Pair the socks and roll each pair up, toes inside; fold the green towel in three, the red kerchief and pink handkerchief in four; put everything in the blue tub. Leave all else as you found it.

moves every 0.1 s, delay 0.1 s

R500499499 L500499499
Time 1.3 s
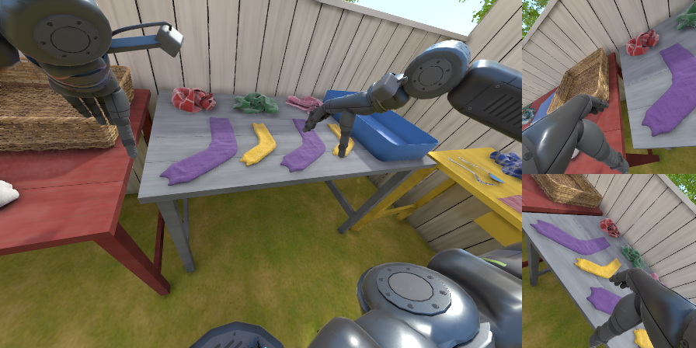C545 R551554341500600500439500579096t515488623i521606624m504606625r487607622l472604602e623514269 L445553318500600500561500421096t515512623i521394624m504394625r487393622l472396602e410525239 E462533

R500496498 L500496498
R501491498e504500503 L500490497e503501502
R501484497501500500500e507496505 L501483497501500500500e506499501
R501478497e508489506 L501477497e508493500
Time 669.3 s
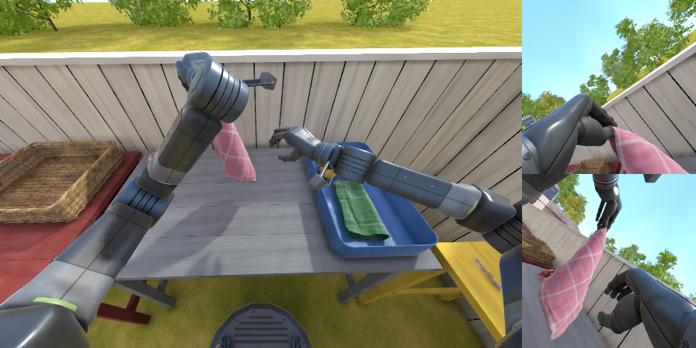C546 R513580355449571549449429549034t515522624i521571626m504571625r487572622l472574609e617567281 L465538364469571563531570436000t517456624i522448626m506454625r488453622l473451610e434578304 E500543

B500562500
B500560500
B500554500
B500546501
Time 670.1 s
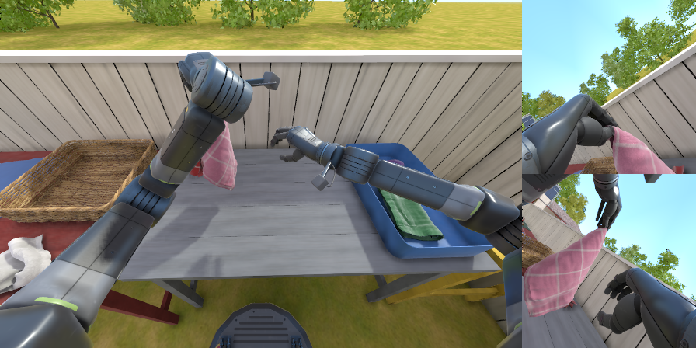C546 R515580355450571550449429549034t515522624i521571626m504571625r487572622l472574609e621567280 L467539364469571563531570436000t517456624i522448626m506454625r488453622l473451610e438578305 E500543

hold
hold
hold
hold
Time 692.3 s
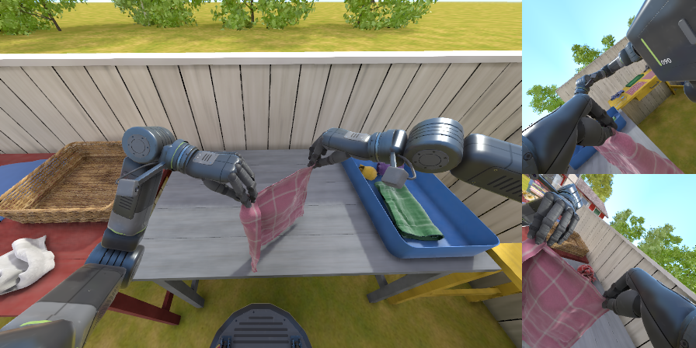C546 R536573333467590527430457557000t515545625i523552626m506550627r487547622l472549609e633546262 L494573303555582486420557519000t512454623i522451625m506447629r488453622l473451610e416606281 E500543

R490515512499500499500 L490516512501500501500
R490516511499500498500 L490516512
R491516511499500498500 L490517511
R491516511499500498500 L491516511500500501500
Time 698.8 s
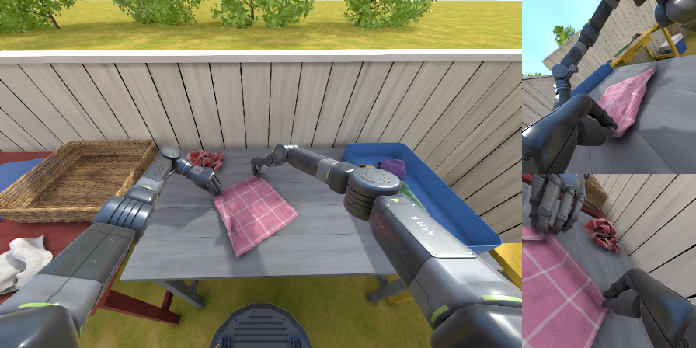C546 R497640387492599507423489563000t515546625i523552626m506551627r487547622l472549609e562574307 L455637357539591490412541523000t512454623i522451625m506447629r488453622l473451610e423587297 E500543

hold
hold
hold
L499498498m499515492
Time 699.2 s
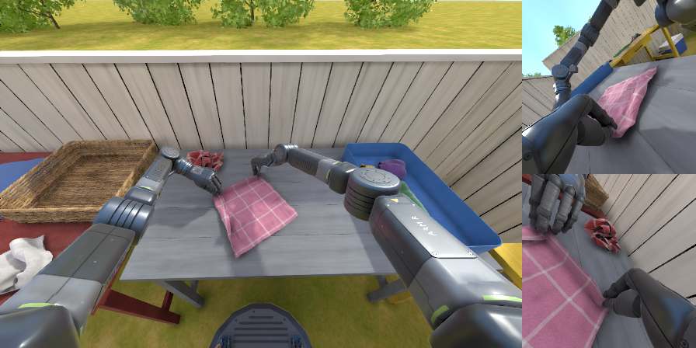C546 R497640387492599507423489563000t515546625i523552626m506551627r487547622l472549609e562574307 L455637356539591490412541523000t512454623i522451625m506447629r488453622l473451610e423588297 E500543

L498498498t506477488i498514494m498511493r500496500l499497500
L498498498t504499498i499497499m498497497r499487501l498490501
L498498498t504518501i500485501m499487498r499482501l499483500
L497497498t506522502i502481501m501485497r500480501l500482500
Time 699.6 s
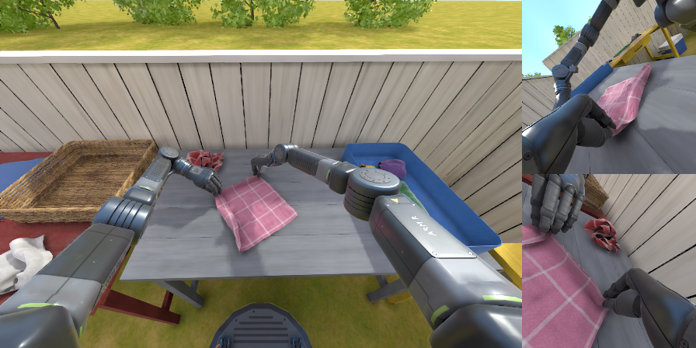C546 R497640387492599507423489563000t515546625i523552626m506551627r487547622l472549609e562574307 L454637356539591490411541523000t509455622i519449625m503443628r487445622l471445610e423588297 E500543

L496497498t506524502i502481500m501487498r501489499
L495497497t501511501i501491499m500494499r501494499l501493499
L494497497t500502500i500498499r500499499
L493497497
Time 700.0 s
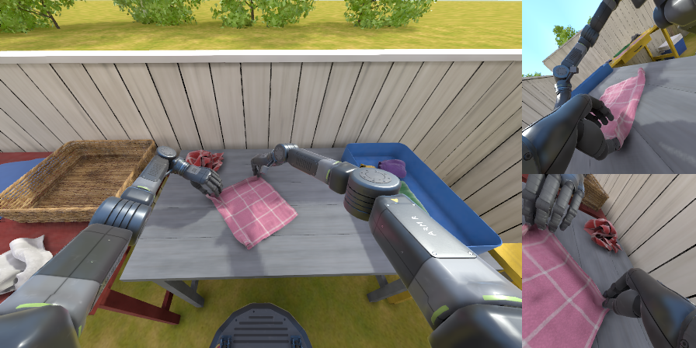C546 R497640387492599507423489563000t515546625i523552626m506551627r487547622l472549609e562574307 L452637356539591490411540523033t516478624i522430625m504430625r488430622l472429609e422587296 E500543

L492497497
L491498496
L490498496
L489498496
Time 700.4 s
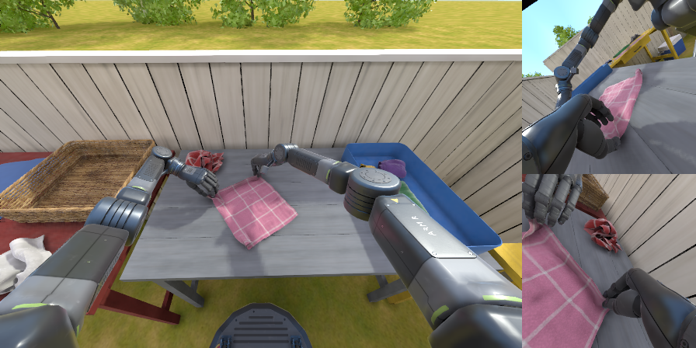C546 R497640387492599507423489563000t515546625i523552626m506551627r487547622l472549609e562574307 L448636355539591490411540523031t515476624i521431625m504430625r487430622l472429609e420587296 E500543

L489498496
L490499496
L492499496
L495498497
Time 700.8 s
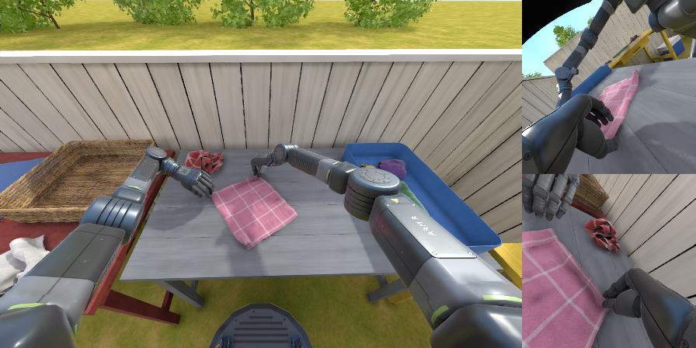C546 R497640387492599507423489563000t515546625i523552626m506551627r487547622l472549609e562574307 L443636354539591490411541523030t515476624i521431625m504430625r487430622l472429609e418586296 E500543

hold
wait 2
R500498499t504530485i496480491m499488493r500502500l499503500
R499498500t501509495i498495497m498500497r500507500l498509501
R498498501t500488500i500511500m499514499r499524502l499521501
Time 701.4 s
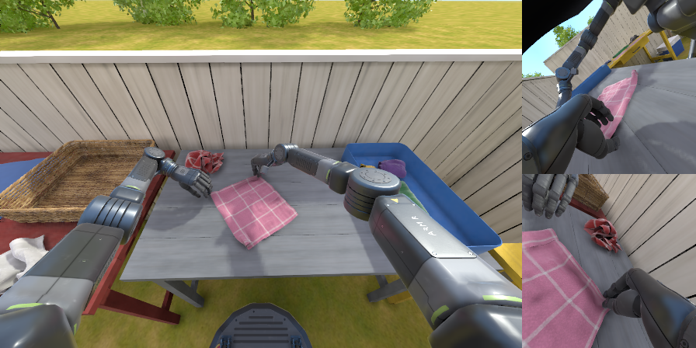C546 R497640387492599507423489563000t515546625i523552626m506551627r487547622l472549609e562574307 L442636354539591490411541523030t515476624i521431625m504430625r487430622l472429609e418585296 E500543

R498498501t500476500i499518500m497519499r499523500l500522500
R499497500t501473500i498518500m498518499r501516499l501515499
R499497500t500482500i498512499m499511499r501507498l501507499
R498496500t499494500i499504499l501503499
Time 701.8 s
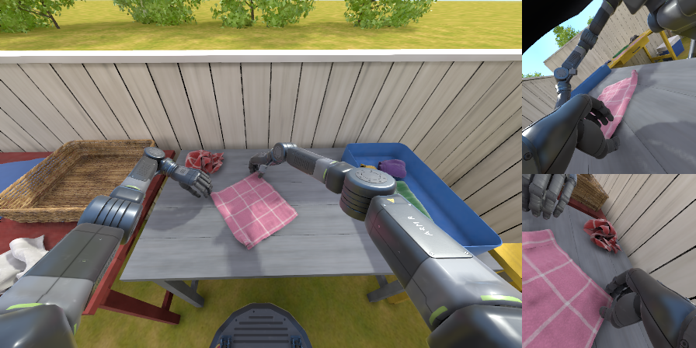C546 R496640388492599507423490563026t516527625i522569627m504568626r487570622l471571610e560574307 L442636354539591490411541523030t515476624i521431625m504430625r487430622l472429609e418585296 E500543

R498496500m500501500l501502500
R499496501t500501500
R499496501
R498495500
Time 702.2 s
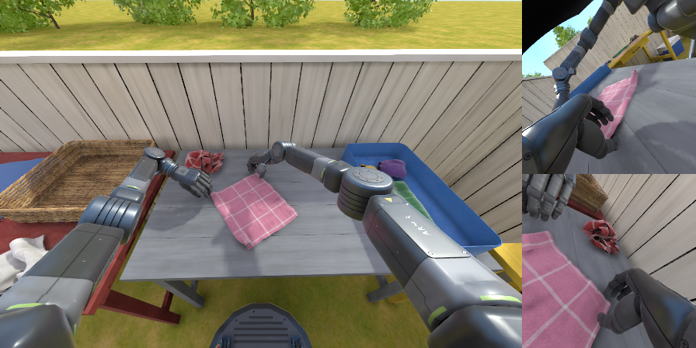C546 R495639388492599507423489563037t515521625i521573626m504573625r488573621l472575609e558573307 L442636354539591490411541523030t515476624i521431625m504430625r487430622l472429609e418585296 E500543

R498494501
R499494501
R499494500
hold
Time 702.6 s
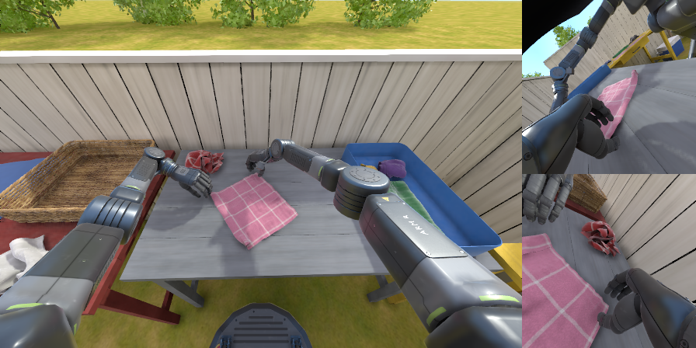C546 R494638389492599507423489563036t515521624i521573626m504573625r488573621l472575609e556573308 L442636354539591490411541523030t515476624i521431625m504430625r487430622l472429609e418585296 E500543

hold
hold
R502497498500501500500 L502498498501498502500
R503495497500502500500 L504496496501495503500
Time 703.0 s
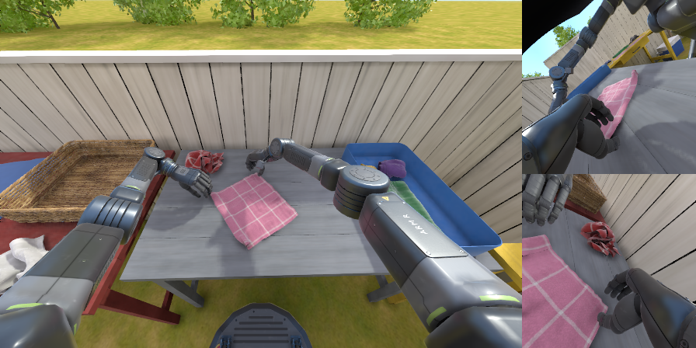C546 R494637389492599507423489563036t515521624i521573626m504573625r488573621l472575609e556572308 L442636354539591490411541523030t515476624i521431625m504430625r487430622l472429609e418585296 E500543

R505493495500503500500 L507495494501491505500
R506493492499503499500 L509493493500489507500
R508493491499503499500e514488502 L510493492500489508500e482518476
R508494491499503499500 L511494492501489508500
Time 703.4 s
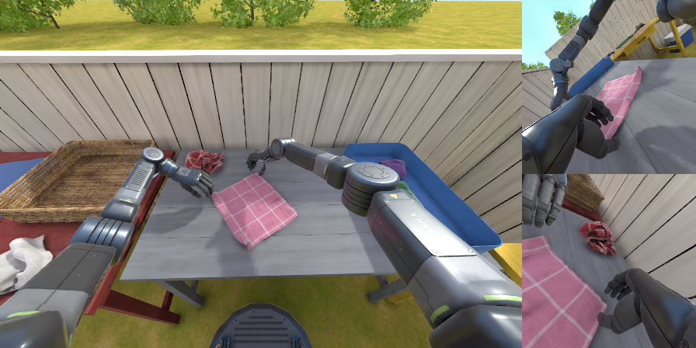C546 R495635388493600506425490566036t515521624i521573626m504573625r488573621l472575609e561570308 L444635353533594494407534513030t515476624i521431625m504430625r487430622l472429609e412595286 E500543

R508495491499504499500 L512495491501489508500
R508496490499504499500 L512496491501488507500
R508496490499504500500 L512496490501488507500
R509498489499503500500 L514497489500488507500
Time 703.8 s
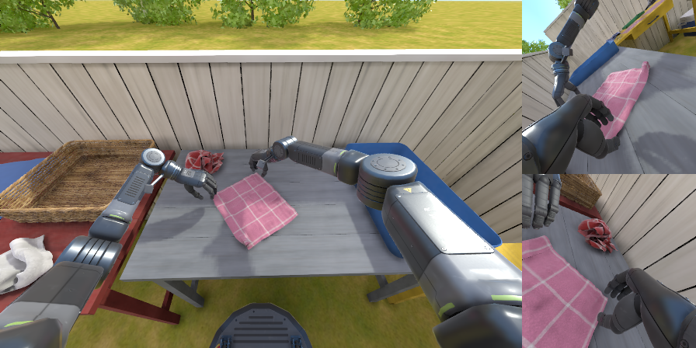C546 R498633385495600505429492570036t515521624i521573626m504573625r488573621l472575609e568565309 L448634350522598500403522497030t515476624i521431625m504430625r487430622l472429609e406601277 E500543

R510499487499503500500 L516498488499489507500
R511499486500503499500 L518499486499489506500
R511500485500503499500 L518499485498489505500
R511500485499503500500e514490498 L518499485498490505500
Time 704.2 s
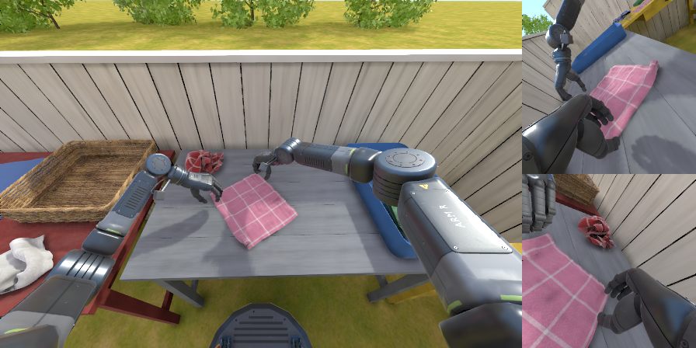C546 R502633380496600505432493573036t515521624i521573626m504573625r488573621l472575609e574561309 L454633345512599502403512481030t515476624i521431625m504430625r487430622l472429609e403604271 E500543

R511500485499503500500e513490498 L518499485498491505500
R511500485499503500500 L518500485499491504500
R510501485499503499500 L518500485498490504500
R511502485499503499500 L518500484498490505500
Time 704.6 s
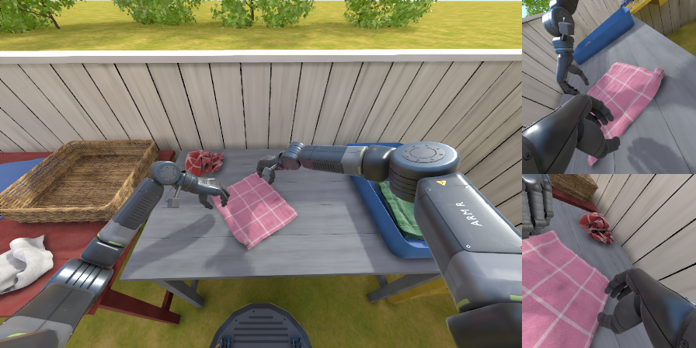C546 R506634374496600504435494576036t515521624i521573626m504573625r488573621l472575609e580557308 L461633340505600501406505467030t515476624i521431625m504430625r487430622l472429609e403607267 E500543

R510502485500503500500 L518500485498490506500
R510503486500503500500 L517501486498489506500
R509504487499503499500 L514501488498488506500
R507505489499503499500 L511502491498489505500
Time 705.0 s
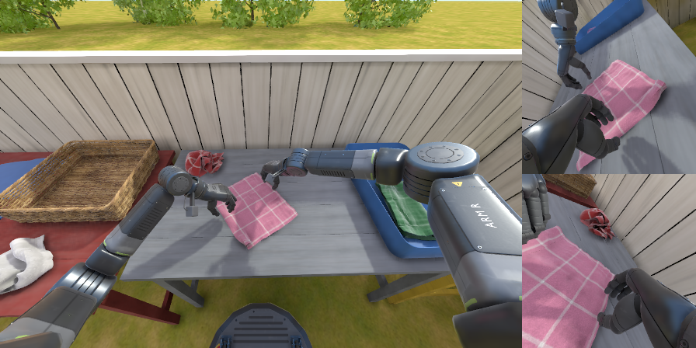C546 R511635369497600504439495579036t515521624i521573626m504573625r488573621l472575609e586556306 L468634334497600498412496453030t515476624i521431625m504430625r487430622l472429609e404609266 E500543

R505510492500503499500 L506507495498492504500
R502514495500502500500 L503512497499495503500
R501514497 L501513499
R500510499e496504501 L500510499
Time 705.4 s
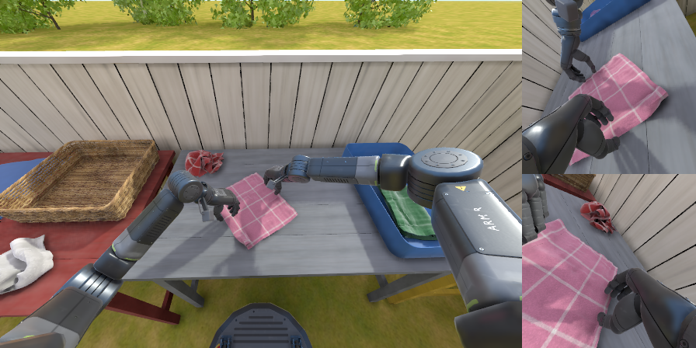C546 R513640365498600503442496581036t515521624i521573626m504573625r488573621l472575609e588559305 L470637331491599494419490442030t515476624i521431625m504430625r487430622l472429609e407611266 E500543

R500505499 L500505499
hold
hold
hold
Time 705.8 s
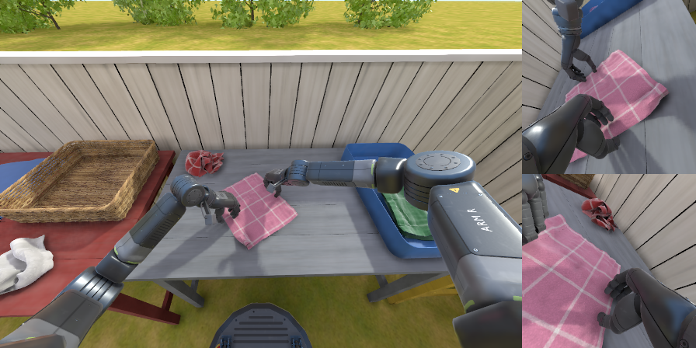C546 R513643365498600503442496581036t515521624i521573626m504573625r488573621l472575609e587560305 L471640331491599494419490442030t515476624i521431625m504430625r487430622l472429609e407612265 E500543

hold
hold
R500499500 L499500500
hold
L500499500
R500499499
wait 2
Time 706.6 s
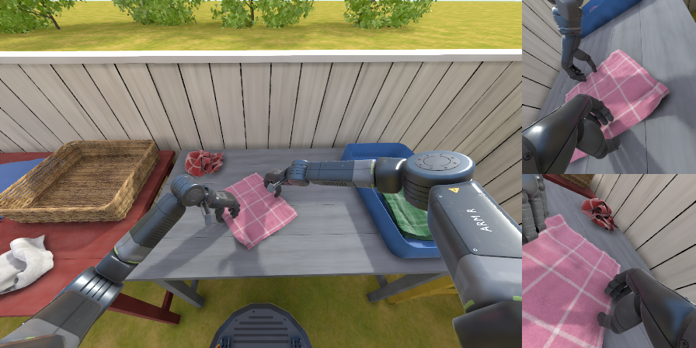C546 R513643365498600503442496581036t515521624i521573626m504573625r488573621l472575609e587560305 L470640332491599494419490442030t515476624i521431625m504430625r487430622l472429609e407612265 E500543

R499500499 L500501499
R499502500 L500504499
R500502500 L500505499
R500501500 L500503499
L501501499
